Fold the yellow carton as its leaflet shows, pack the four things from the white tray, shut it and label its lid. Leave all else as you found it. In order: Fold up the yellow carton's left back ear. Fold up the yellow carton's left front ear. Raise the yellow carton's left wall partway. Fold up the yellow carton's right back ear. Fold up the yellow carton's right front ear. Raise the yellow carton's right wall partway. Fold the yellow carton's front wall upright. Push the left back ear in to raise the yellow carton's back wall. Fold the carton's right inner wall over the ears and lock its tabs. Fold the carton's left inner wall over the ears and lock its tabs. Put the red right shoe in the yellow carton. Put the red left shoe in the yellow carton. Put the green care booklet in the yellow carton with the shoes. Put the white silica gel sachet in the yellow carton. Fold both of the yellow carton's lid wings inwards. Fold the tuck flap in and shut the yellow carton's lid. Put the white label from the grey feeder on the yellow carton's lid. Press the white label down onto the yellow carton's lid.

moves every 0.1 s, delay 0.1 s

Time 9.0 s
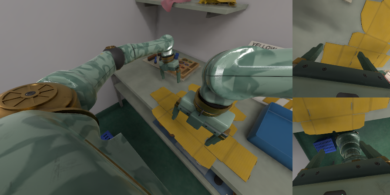C548 R536582286500600501570500429110e584502238 L542607380522596485566474429110e466553349 E546548

L522486495508505512500e540479490
L517485498508504510500e534482490
L513485500507503508500e526484490
L508488500506502506500
L505491500504501504500
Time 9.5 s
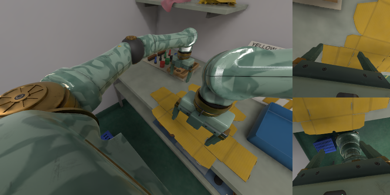C548 R536582286500600501570500429110e584502238 L552600379502600497563496422110e487543344 E546548

L502495500
L501498500501500500500
hold
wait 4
L499499499
hold
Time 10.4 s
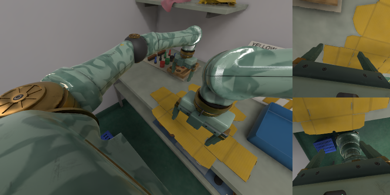C548 R536582286500600501570500429110e584502238 L553598379500600500562500422110e490541343 E546548

hold
hold
E492501
E469503
E436505
E403508
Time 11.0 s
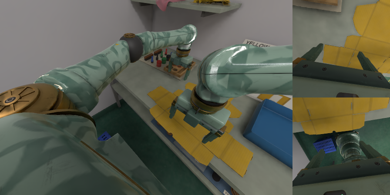C548 R532582288500600501574500433110e584502243 L544598382500600500567500426110e482541342 E543549

E379510
E371510
E381509
E407507
E443505
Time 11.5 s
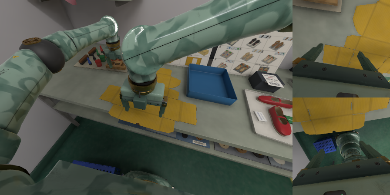C551 R494581296500600501599500487110e562501288 L450597380500600500597500477110e422540313 E508551

hold
hold
hold
hold
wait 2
R505505518500501500490 L501503499500500500482
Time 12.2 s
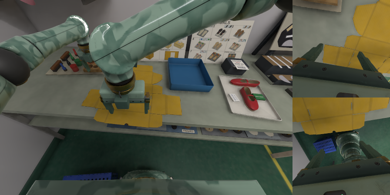C552 R485581295500600501600500501110e553500296 L429597372500600500600500491110e411540301 E500552

R509510537500502500481 L501507499500500500463
R512513546500502500500 L501510500
R512513546500502500490 L500510500500500500482
R512513545500502500500 L500509499
R512512545500502500490 L500509499500500500482
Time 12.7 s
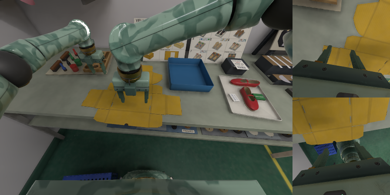C552 R489585312500600500600500498081e557508300 L429600372500600500600500491055e411542301 E500552

R512512546501502500500 L501509500
R512513546501503500491 L500509500500499501481
R511515544 L500509500
R510519541500502500490 L500509499500500500482
R507529530500502500500 L501509499
